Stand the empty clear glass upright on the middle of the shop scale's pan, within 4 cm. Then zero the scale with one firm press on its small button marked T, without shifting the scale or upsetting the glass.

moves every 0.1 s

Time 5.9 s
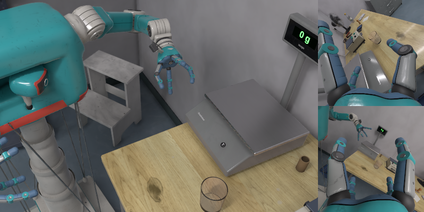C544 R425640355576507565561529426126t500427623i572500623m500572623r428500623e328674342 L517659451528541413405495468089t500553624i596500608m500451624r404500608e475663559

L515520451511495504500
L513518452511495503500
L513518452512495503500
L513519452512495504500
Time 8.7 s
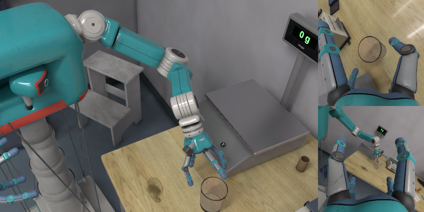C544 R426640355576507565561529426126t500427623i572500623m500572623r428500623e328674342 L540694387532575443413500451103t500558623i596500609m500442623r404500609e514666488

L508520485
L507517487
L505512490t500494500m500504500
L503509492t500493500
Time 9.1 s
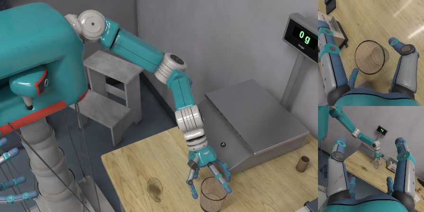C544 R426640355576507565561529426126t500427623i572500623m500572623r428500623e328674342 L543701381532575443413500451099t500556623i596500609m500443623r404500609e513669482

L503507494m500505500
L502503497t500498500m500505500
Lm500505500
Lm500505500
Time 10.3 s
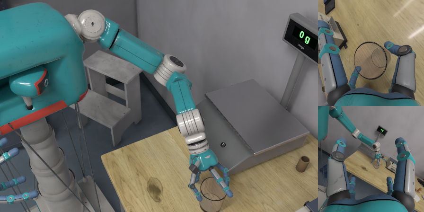C544 R426640355576507565561529426126t500427623i572500623m500572623r428500623e328674342 L544703380532575443413500451080t500546623i596500609m500452623r404500609e512669480

Lt500496500
Lt500495500
Lt500495500
Lt500495500
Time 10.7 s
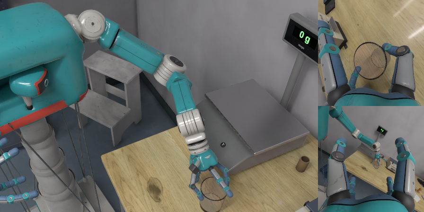C544 R426640355576507565561529426126t500427623i572500623m500572623r428500623e328674342 L544703380532575443413500451076t500541623i596500609m500452623r404500609e512669480

L499492501t500497500m500505500
L499484501t500489497i498500501m500519497r502500501
L500473500t500480494i496500504m500534492r504500504e504492497
L500463500t500474491i495500504m500540488r505500504e506488496
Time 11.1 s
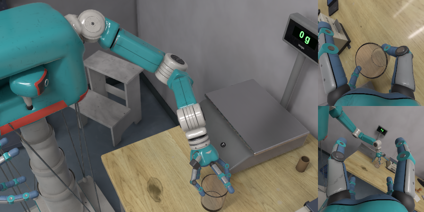C544 R426640355576507565561529426126t500427623i572500623m500572623r428500623e328674342 L544695380532575443413500451071t500539623i594500611m500455623r406500611e513667480

L499452501i495500504m500538488r505500504e509482496
L500446503t500472490i495500504m500539487r505500504e510477496
L503450508i495500504r505500504e509478500
L506459513i494500504r506500504
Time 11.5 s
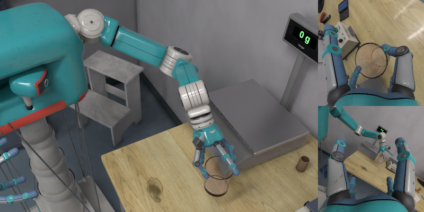C544 R426640355576507565561529426126t500427623i572500623m500572623r428500623e328674342 L545675382532575443413500451071t500539623i588500615m500455623r412500615e517659479

L508472516
L508483514i495500503r505500503
L504493509i495500503r505500503
L501496504i495500503r505500503
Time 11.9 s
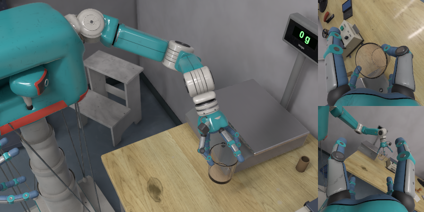C544 R426640355576507565561529426126t500427623i572500623m500572623r428500623e328674342 L547669386532575443413500451071t500539623i582500619m500455623r418500619e519655483

hold
hold
L503496507500499500500
L508494515500496500500
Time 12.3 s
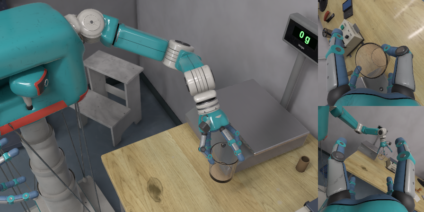C544 R426640355576507565561529426126t500427623i572500623m500572623r428500623e328674342 L548669388533575443414500450071t500539623i580500620m500455623r420500620e519654484

L513491525500493500500
L517489532500492500500
L522488540500490500500
L526489546500488500500
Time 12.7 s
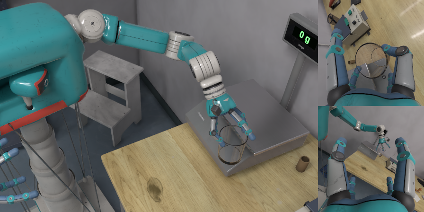C544 R426640355575507565561529426126t500427623i572500623m500572623r428500623e328674342 L557665403540575448421500438071t500539623i580500620m500455623r421500620e520651494

L527490548500487500500e499494534
L527492548500487500500
L526495548500487500500
L527496548500487500500
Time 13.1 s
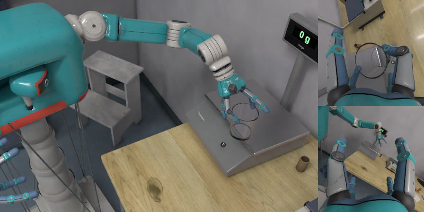C544 R426640355575507565561529426126t500427623i572500623m500572623r428500623e328674342 L567663421548575455433500426071t500539623i579500620m500455623r421500620e519648509

L527497548501487500500
L527498548501487500500
L527498548500488499500e492492527
L526500547500488500500e492495523
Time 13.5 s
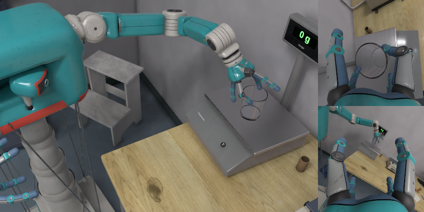C544 R426640355575507565561529426126t500427623i572500623m500572623r428500623e328674342 L579663442556575466447500415071t500539623i579500620m500455623r421500620e516643521

L523508542500491500500
L520516535500495500500
L512522522
L505522510500499499500
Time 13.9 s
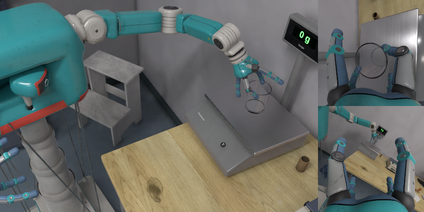C544 R426640355576507565561529426126t500427623i572500623m500572623r428500623e328674342 L587670457559575470455500411071t500539623i579500620m500455623r421500620e513644528

L500517503
L499510501
L499503501
hold
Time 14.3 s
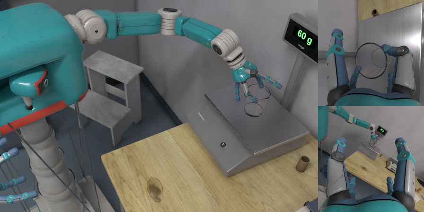C544 R426640355576507565561529426126t500427623i572500623m500572623r428500623e328674342 L587674457560575471455500410071t500539623i579500620m500455623r421500620e512647529

L499502501
hold
L500502501500500501500t500480494i499500500m500531492r501500500
L500503501t500493499m500511499
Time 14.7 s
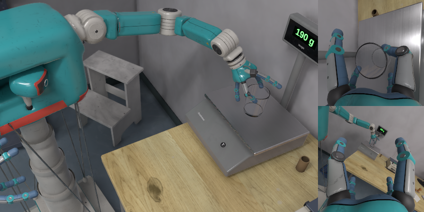C544 R426640355576507565561529426126t500427623i572500623m500572623r428500623e328674342 L587674457559575470455500411071t500539623i579500621m500455623r421500621e512647529

Lt500501500i501500500m500499500r499500500
Lt500502500i501500500m500498500r499500500
Lt500503500m500497500
Lt500504500m500496500
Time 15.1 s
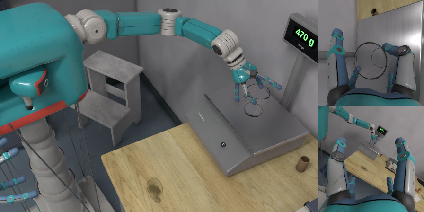C544 R426640355576507565561529426126t500427623i572500623m500572623r428500623e328674342 L587675457559575471455500410077t500542623i580500621m500452623r420500621e512647529

Lt500516500i507500495m500489500r493500495
Lt500518500i511500492m500486500r489500492
Li510500493m500491500r488500492
L497493502i511500492r489500492
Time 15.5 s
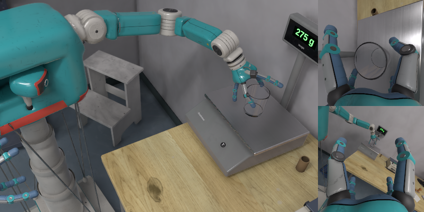C544 R426640355576507565561529426126t500427623i572500623m500572623r428500623e328674342 L587675457559575471455500410106t500560623i589500614m500440623r410500614e512647529

L493487504t500502500r492500494
L488479506i506500495
L482475507e496488511
L471478501e494491513
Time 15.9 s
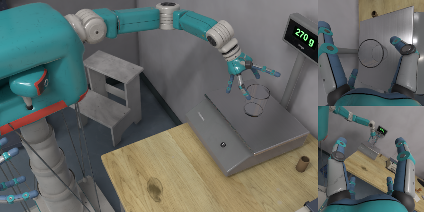C544 R426640355576507565561529426126t500427623i572500623m500572623r428500623e328674342 L581667459559575471455500411107t500561623i595500609m500440623r404500609e511643533

R499499501 L461486493r499500499e496494508
L458498483501500501500
L460509475501500502500
L466518468501500503500
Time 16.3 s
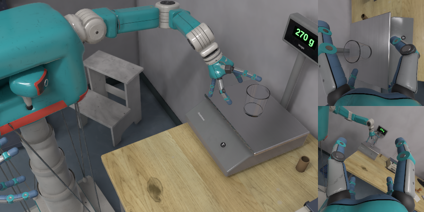C544 R426640355576507565561529426126t500427623i572500623m500572623r428500623e328674342 L564668450557577471455500411107t500561623i596500609m500440623r405500610e510642533

L472523464502500503500
L476526462502501503500e511525466
L479527462501501503500
L480526464
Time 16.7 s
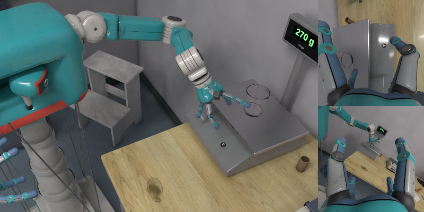C544 R426640355576507565561529426126t500427623i572500623m500572623r428500623e328674342 L555679436554580473455500411107t500561623i596500609m500440623r405500610e515651520

L482522468501500502500
L486518475
L490513481
L493508488
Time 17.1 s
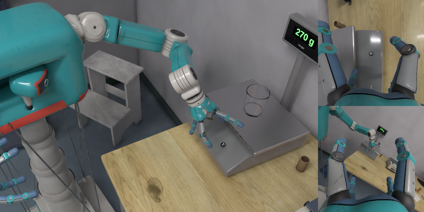C544 R426640355576507565561529426126t500427623i572500623m500572623r428500623e328674342 L549688424553581474455500411107t500561623i596500609m500440623r405500610e516658509

L496504494
L498501498
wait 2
Lt500499500
Lt500488504i495500504m500504503r508500506
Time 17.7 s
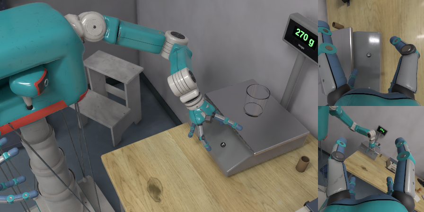C544 R426640355576507565561529426126t500427623i572500623m500572623r428500623e328674342 L548689423553581474455500411107t500561623i596500609m500440623r405500610e516660507

Lt500465507i466500520m500518507r531500518
Lt500444502i441500523m500533508r553500522
Lt500433488i432500518m500540504r557500515
Lt500446481m500531501r546500506
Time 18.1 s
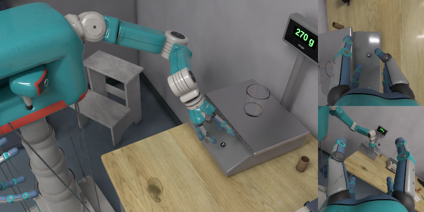C544 R426640355576507565561529426126t500427623i572500623m500572623r428500623e328674342 L548689423553581474455500411032t500510628i551500631m500464631r449500631e516660507

Lr531500500
Lm500503500r507500500
Lt500496497i490500496m500503498r508500497
Lt500502501i490500487m500507488r504500489
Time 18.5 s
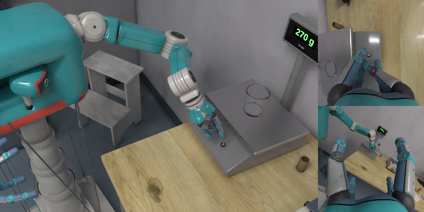C544 R426640355576507565561529426126t500427623i572500623m500572623r428500623e328674342 L548689423553581474455500411000t500482615i523500632m500476631r478500632e516660507

Lt500510505i494500471m500507471r506500472
Lt500518509i503500465m500505463r501500463
Lt500515508i508500472m500504467r497500469
Lt500515508r494500486
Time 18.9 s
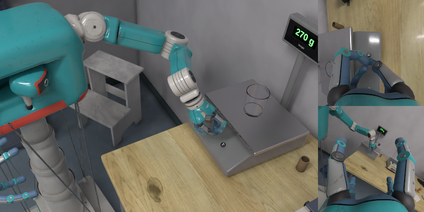C544 R426640355576507565561529426126t500427623i572500623m500572623r428500623e328674342 L548689423553581474455500411000t500495621i515500597m500483599r486500597e516660507

Lt500505502i503500494m500497492
Lt500503501i502500498r496500498
L500499501
L502504502
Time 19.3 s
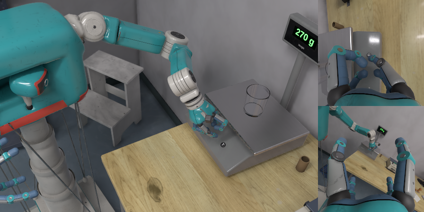C544 R426640355576507565561529426126t500427623i572500623m500572623r428500623e328674342 L548689423553581474455500411006t500500623i519500591m500481591r482500592e516660507

L506510503
L510518503
L513522504
L512522505
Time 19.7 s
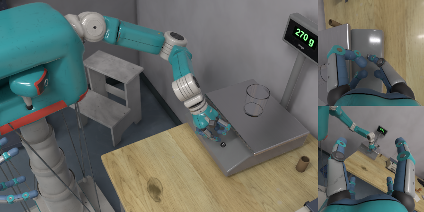C544 R426640355576507565561529426126t500427623i572500623m500572623r428500623e328674342 L552695424552581474455500411006t500500623i519500591m500480591r481500591e515662508

L510519505
L507514504
L505509503
L504506502e497506501
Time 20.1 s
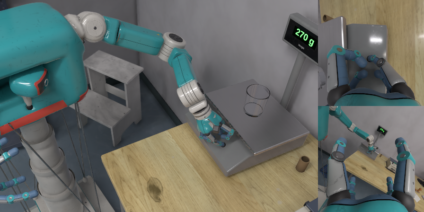C544 R426640355576507565561529426126t500427623i572500623m500572623r428500623e328674342 L556703426553581474455500411006t500500623i519500591m500480591r481500591e514664510

L503505502
L502503502
hold
hold
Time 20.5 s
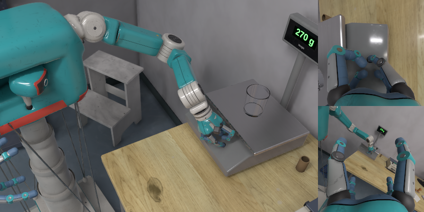C544 R425640355576507565561529426126t500427623i572500623m500572623r428500623e328674342 L557704426553581473455500411006t500500623i519500591m500480591r481500591e513665510

L499497501
L496491499
L492482497
L488473495
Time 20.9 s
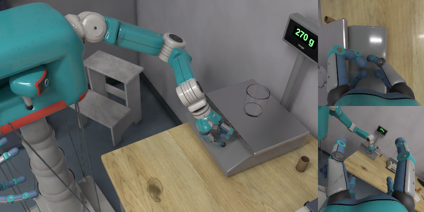C544 R426640355576507565561529426126t500427623i572500623m500572623r428500623e328674342 L555700425553581474455500411006t500500623i519500591m500480591r481500591e514664509

L487466495
L487462495
L489463496
L491468497
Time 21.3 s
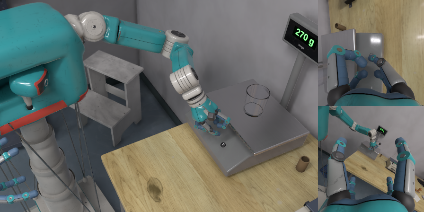C544 R426640355576507565561529426126t500427623i572500623m500572623r428500623e328674342 L550685422553581474455500411006t500500623i519500591m500480591r481500591e516658506

L494476498
L496483499
L498491500
hold
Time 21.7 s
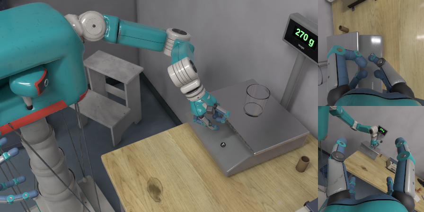C544 R426640355576507565561529426126t500427623i572500623m500572623r428500623e328674342 L548679422553581474455500411006t500500623i519500591m500480591r481500591e518655505

hold
hold
Lt500511504i503500509m500497509r497500509
Lt500534508i517500526m500483526r483500526
Lt500558504i539500532m500461532r460500532
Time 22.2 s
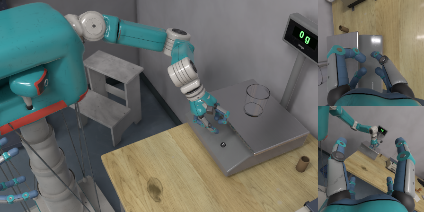C544 R426640355576507565561529426126t500427623i572500623m500572623r428500623e328674342 L548679422553581474455500411020t500511627i522500601m500477601r478500600e518655505

Lt500561496i548500523m500452523r452500523
Li536500509m500464509r463500509
Lt500522493i522500499m500479499r478500499
Lr491500499
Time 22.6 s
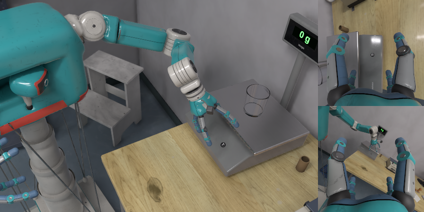C544 R426640355576507565561529426126t500427623i572500623m500572623r428500623e328674342 L548679422553581474455500411125t500570624i568500624m500432624r432500624e518655505

Li505500499
Lm500498500
hold
hold
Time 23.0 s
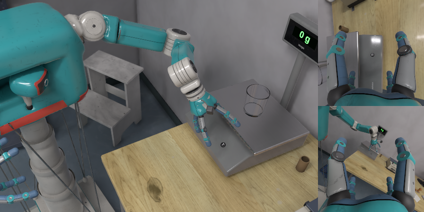C544 R426640355576507565561529426126t500427623i572500623m500572623r428500623e328674342 L548679422553581474455500411126t500573623i573500623m500427623r427500623e518655505

hold
hold
hold
hold
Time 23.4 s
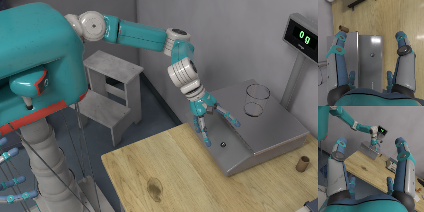C544 R426640355576507565561529426126t500427623i572500623m500572623r428500623e328674342 L548679422553581474455500411126t500573623i573500623m500427623r427500623e518655505

hold
hold
hold
hold
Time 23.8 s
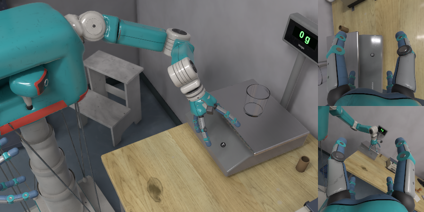C544 R426640355576507565561529426126t500427623i572500623m500572623r428500623e328674342 L548679422553581474455500411126t500573623i573500623m500427623r427500623e518655505

done
